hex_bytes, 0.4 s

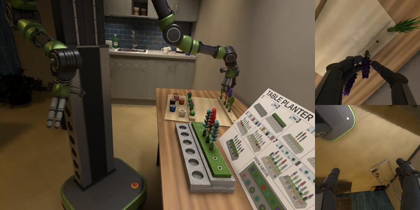R -367 334 583, -18 93 -31, 41 -22 -89, 126, tips 0 -75 146, 12 74 147, -12 74 147. L 474 326 1056, 0 100 0, 85 0 53, 19, tips 0 17 146, 12 -19 147, -12 -19 147. Base. Camera 453, 3 40 92, 100 -6 0

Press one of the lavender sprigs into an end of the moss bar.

8008008008008008000008008008008008008008008008008008027B1800800800FED8006FB7698008C17AB8008C17AB800800800
